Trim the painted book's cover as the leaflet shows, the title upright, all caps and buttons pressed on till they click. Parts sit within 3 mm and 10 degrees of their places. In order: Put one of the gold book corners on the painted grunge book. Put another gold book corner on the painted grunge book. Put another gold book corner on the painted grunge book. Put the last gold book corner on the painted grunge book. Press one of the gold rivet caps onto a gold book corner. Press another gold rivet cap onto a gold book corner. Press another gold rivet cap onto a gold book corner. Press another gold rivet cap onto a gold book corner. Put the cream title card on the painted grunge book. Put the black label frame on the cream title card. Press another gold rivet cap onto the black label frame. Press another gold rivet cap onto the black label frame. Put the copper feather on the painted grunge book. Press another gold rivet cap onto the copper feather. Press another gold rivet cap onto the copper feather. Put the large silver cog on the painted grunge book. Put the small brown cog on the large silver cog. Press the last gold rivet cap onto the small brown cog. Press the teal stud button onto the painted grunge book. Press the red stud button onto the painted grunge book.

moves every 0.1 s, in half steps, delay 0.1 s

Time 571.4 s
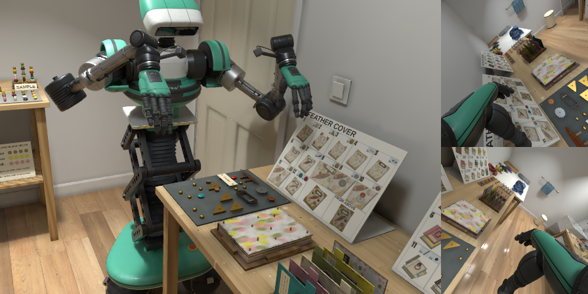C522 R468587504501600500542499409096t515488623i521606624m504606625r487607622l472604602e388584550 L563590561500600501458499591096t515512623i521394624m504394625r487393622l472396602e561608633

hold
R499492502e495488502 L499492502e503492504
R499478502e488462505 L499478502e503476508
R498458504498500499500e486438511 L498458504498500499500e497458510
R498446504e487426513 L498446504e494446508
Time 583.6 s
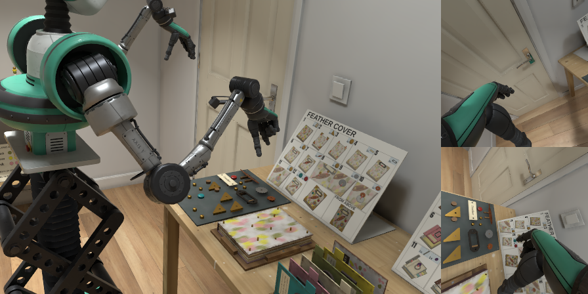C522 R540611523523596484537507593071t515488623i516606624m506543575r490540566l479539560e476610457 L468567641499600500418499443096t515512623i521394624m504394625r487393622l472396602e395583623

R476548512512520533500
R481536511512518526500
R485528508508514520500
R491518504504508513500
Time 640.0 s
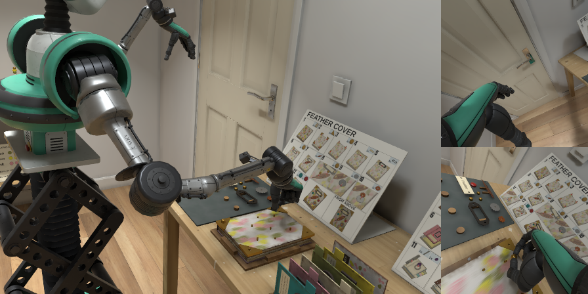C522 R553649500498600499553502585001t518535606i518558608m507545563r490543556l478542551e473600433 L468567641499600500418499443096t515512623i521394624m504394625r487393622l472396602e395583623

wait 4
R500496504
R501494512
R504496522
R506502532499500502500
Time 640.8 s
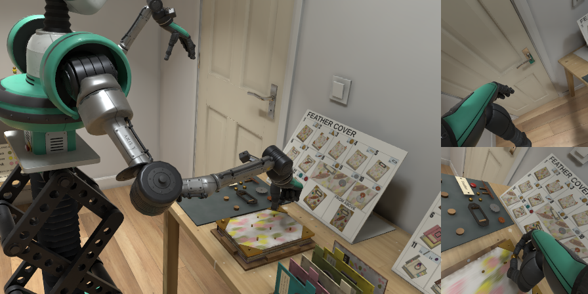C522 R553648501498600499553502585001t518535606i518558608m507545563r490543556l478542551e474600433 L468567641499600500418499443096t515512623i521394624m504394625r487393622l472396602e395583623

R507506535
R508510533
R505516525498498499500
R504518515
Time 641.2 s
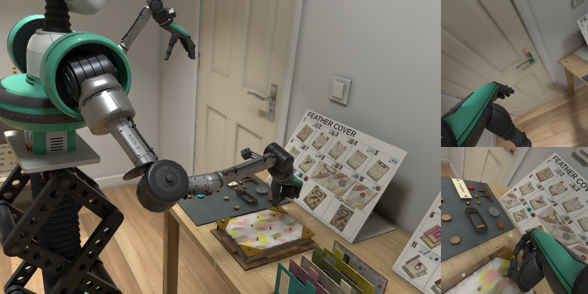C522 R555650508497600498553503585001t518535606i518558608m507545563r490543556l478542551e477602440 L468567641499600500418499443096t515512623i521394624m504394625r487393622l472396602e395583623

R501518507
R502516501
R500512500
R498508499
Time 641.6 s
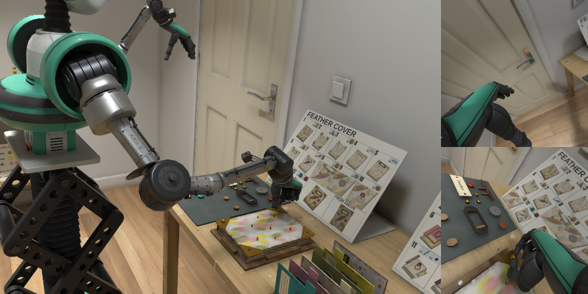C522 R555654509497600497552504585001t518535606i518558608m507545563r490543556l478542551e477603442 L468567641499600500418499443096t515512623i521394624m504394625r487393622l472396602e395583623

R498506499
R498508499
R500510500
R500512500
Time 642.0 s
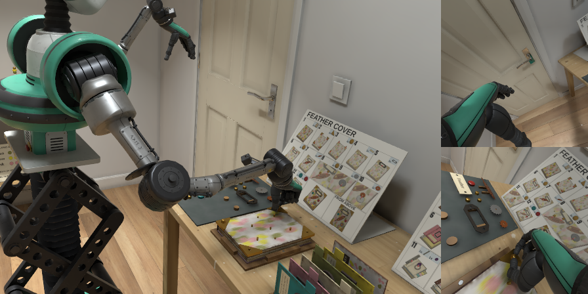C522 R555655509497600498552504585001t518535606i518558608m507545563r490543556l478542551e477603442 L468567641499600500418499443096t515512623i521394624m504394625r487393622l472396602e395583623

hold
R498514499
R498512499
Rt502515493i504484490
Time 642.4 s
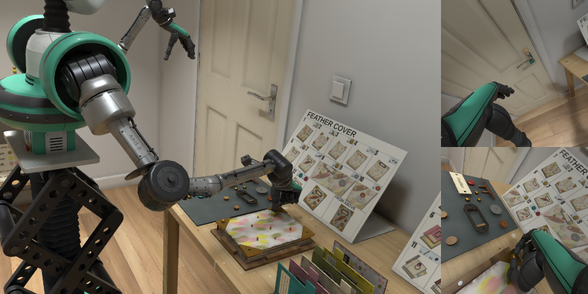C522 R555655509497600498552503585001t518535605i518558607m507545563r490543556l478542551e477603442 L468567641499600500418499443096t515512623i521394624m504394625r487393622l472396602e395583623

R498512499499500502500
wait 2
R498506499
R498502499
R498496499
R498492499
R498492499
